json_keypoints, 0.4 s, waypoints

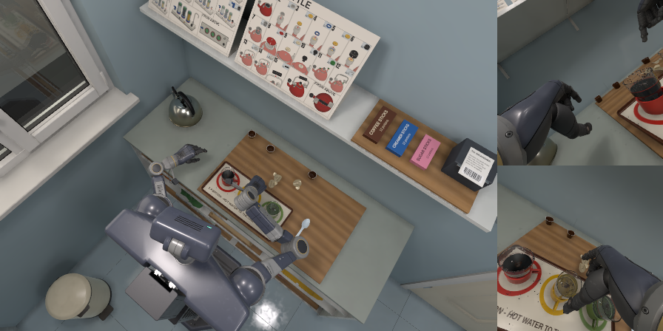R 468 37 984, 8 17 -98, 100 -1 8, 71, tips 15 -12 123, 16 104 124, 6 43 75, -10 40 66, -21 39 60. L 455 343 952, 66 -24 -71, -66 24 -71, 32, tips 15 -14 125, 15 -79 126, 6 -44 74, -10 -40 66, -22 -39 60. Base. Camera -5 -210 2347, 37 22 -91, 60 -80 5
{"right": {"points": [457.8, 16.4, 1101.3, 422.4, 38.0, 979.9, 513.0, 36.7, 987.3], "thumb": [14.8, -12.2, 123.0], "index": [15.7, 104.0, 124.3], "middle": [6.2, 43.3, 74.6], "ring": [-9.9, 40.1, 65.8], "little": [-21.0, 39.2, 59.6]}, "left": {"points": [375.8, 371.6, 1036.8, 438.0, 349.1, 933.4, 472.8, 336.3, 970.4], "thumb": [15.2, -14.1, 124.7], "index": [15.1, -79.1, 125.7], "middle": [6.4, -43.9, 73.8], "ring": [-10.0, -40.2, 65.9], "little": [-21.6, -38.8, 59.6]}, "base": [0.0, 0.0, 0.000]}

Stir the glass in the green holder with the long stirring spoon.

{"right": {"points": [449.6, -22.4, 1101.8, 434.0, -21.3, 977.6, 501.9, -4.0, 989.6], "thumb": [14.9, 2.4, 123.6], "index": [14.7, 90.2, 125.3], "middle": [6.0, 43.7, 74.5], "ring": [-9.9, 40.0, 65.8], "little": [-21.1, 39.6, 58.3]}, "left": {"points": [376.7, 372.2, 1036.7, 438.7, 349.6, 933.0, 473.8, 336.7, 970.3], "index": [15.3, -79.7, 125.7], "middle": [6.5, -44.0, 73.5], "ring": [-10.0, -40.6, 65.4], "little": [-20.8, -38.7, 58.8]}, "base": [0.0, 0.2, 0.000]}
